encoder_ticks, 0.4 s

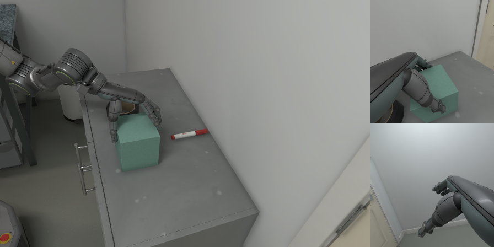R joints -11 36 120 -29 -42 115, 581 -511 155, 89 14 -44, 35 -83 44, 114, tips 18 -13 147, 25 124 148, 5 125 149, -15 125 145, -33 123 122. L joints 16 26 113 2 -81 59, 675 411 114, 39 -16 -91, -71 -68 -19, 113, tips 18 12 146, 25 -121 150, 4 -116 149, -15 -116 145, -34 -125 121. Torso joints 760. Camera 995 -116 689, -24 72 -65, 91 40 11
1928,2460,3410,1720,1575,3356,114,18,-13,147,25,124,148,5,125,149,-15,125,145,-33,123,122,2228,2347,3334,2076,1124,2723,113,18,12,146,25,-121,150,4,-116,149,-15,-116,145,-34,-125,121,760

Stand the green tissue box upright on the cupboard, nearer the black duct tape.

1928,2460,3410,1720,1575,3356,114,18,-13,147,25,124,148,5,125,149,-15,125,145,-33,123,122,2229,2347,3333,2076,1123,2723,114,18,13,146,25,-122,150,4,-117,149,-15,-117,145,-34,-126,120,760
